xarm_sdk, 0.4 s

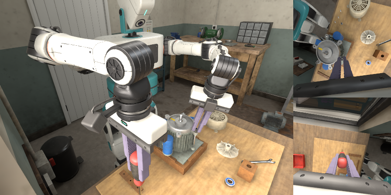R 583 -299 260, 0 0 -100, -98 -18 0, 29. L 509 9 186, -20 -4 -98, 75 64 -18, 10. Base. Camera 808 -420 597, -73 49 -49, 57 82 -2
right.set_servo_cartesian([583.0, -298.8, 260.2, -180.0, 0.1, -79.7])
right.set_gripper_position(189)
left.set_servo_cartesian([509.2, 8.5, 185.9, -169.7, -5.7, 129.4])
left.set_gripper_position(66)
base.move(0.0, 0.0, 0.0)

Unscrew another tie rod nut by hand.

right.set_servo_cartesian([583.2, -298.7, 260.4, -180.0, 0.1, -79.7])
right.set_gripper_position(2)
left.set_servo_cartesian([509.3, 8.5, 184.8, -178.0, -11.9, 180.6])
left.set_gripper_position(50)
